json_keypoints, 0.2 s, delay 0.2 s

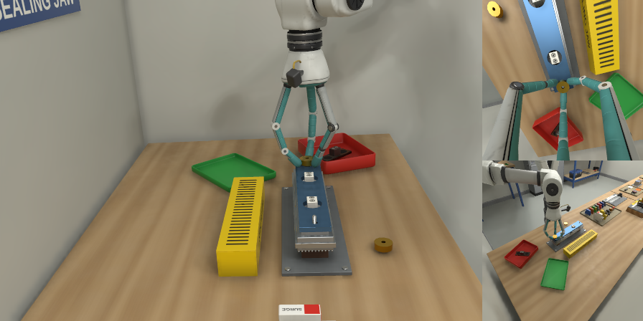R 514 -313 78, 0 0 -100, 73 -68 0, 22, tips 0 -17 199, 17 7 199, -14 10 199. Base. Camera 508 583 429, 13 -92 -36, -99 -12 -7
{"arm": {"points": [514.0, -313.7, 198.2, 498.4, -298.9, 78.3, 529.4, -327.6, 78.1], "thumb": [0.0, -17.2, 198.9], "index": [16.5, 7.1, 199.2], "middle": [-13.9, 10.5, 199.0]}, "base": [0.0, 0.0, 0.000]}

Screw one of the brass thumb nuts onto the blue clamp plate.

{"arm": {"points": [514.4, -313.5, 198.8, 517.8, -300.1, 78.8, 510.3, -326.3, 78.8], "thumb": [0.0, -7.2, 196.1], "index": [-2.6, 6.5, 193.9], "middle": [-5.5, -5.2, 193.9]}, "base": [-0.1, 0.0, 0.000]}
